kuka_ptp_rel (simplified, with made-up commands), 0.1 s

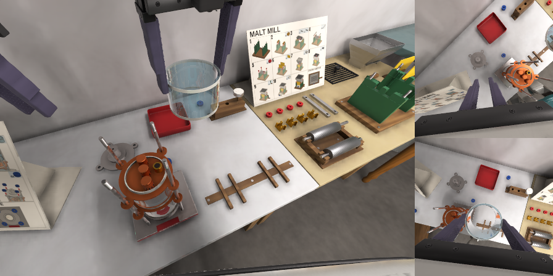R joints 123 15 -90 88 114 -92 50, 435 1 349, 16 7 -98, 44 -90 0, 102. L joints 135 61 -107 112 113 -97 36, 403 279 319, 14 -3 -99, -26 -97 0, 29. Torso joints 380. Base. Head -4 51. Camera 146 -6 523, 63 -4 -78, -7 -100 0

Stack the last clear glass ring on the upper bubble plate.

R: PTP_REL {A1 1.23, A2 -2.58, A3 1.72, A4 -1.17, A5 1.29, A6 -1.03, A7 0.09}
R: GRIP(92.9)
L: PTP_REL {A1 0.08, A2 -0.07, A3 0.05, A4 -0.12, A5 0.09, A6 -0.11, A7 -0.03}
SET_torso({t1 -1.0})
